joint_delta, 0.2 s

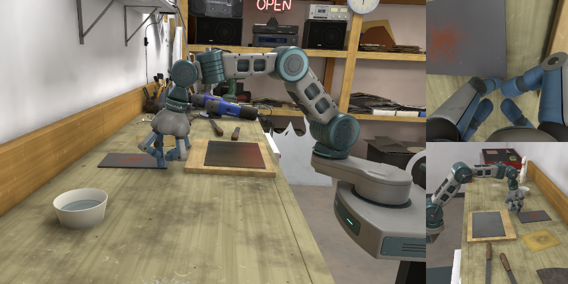R joints 43 -59 36 67 7 64 -126, 695 9 24, 23 1 -97, -70 70 -16, 4, tips 0 -2 158, 20 0 124, 0 21 125, -21 0 125. Torso joints 520. Camera 528 844 337, 3 -96 -28, -100 -4 4

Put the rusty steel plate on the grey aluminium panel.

R481516488481510531491502t500499500i500500500m500500500r500500500
